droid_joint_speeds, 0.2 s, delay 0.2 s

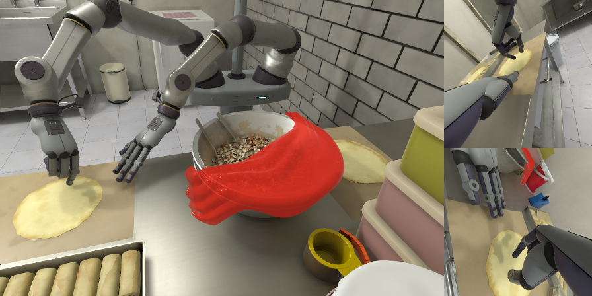R joints 43 46 69 -146 -35 64, 601 -583 45, 17 -27 -95, 81 59 -2, 7, tips 17 31 137, 24 71 138, 6 36 99, -11 30 88. L joints -51 85 54 -44 21 40, 519 -375 -1, 4 -3 -100, -70 71 -5, 34, tips 61 -114 82, 33 -159 106, 5 -170 111, -22 -162 105. Camera 1119 -273 486, -79 14 -60, 16 99 2

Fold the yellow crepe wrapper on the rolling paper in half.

[-0.01, 0.01, 0.03, 0.03, 0.04, -0.03, 0.94, 0.000, 0.000, 0.000, 0.000, 0.000, 0.000, 0.000, 0.000, 0.000, 0.000, 0.000, 0.000, 0.01, 0.01, 0.00, -0.01, -0.01, 0.01, 0.67, 0.000, 0.000, 0.000, 0.000, 0.000, 0.000, 0.000, 0.000, 0.000, 0.000, 0.000, 0.000]
